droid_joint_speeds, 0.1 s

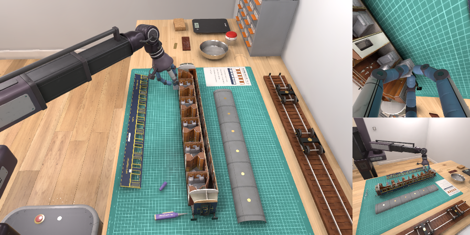R joints 46 141 154 -15 -74 -75, 567 -617 802, 2 -37 -93, 86 49 -18, 12, tips 0 -15 146, 12 6 146, -13 7 146. Torso joints 550. Camera -335 -613 1521, 69 -2 -72, -3 -100 0

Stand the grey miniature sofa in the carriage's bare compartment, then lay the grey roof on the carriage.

[-0.09, -0.033, -0.034, -0.17, 0.10, 0.13, 0.90, 0.000, 0.000, 0.000, 0.000, 0.000, 0.000, 0.000, 0.000, 0.000, 0.000]
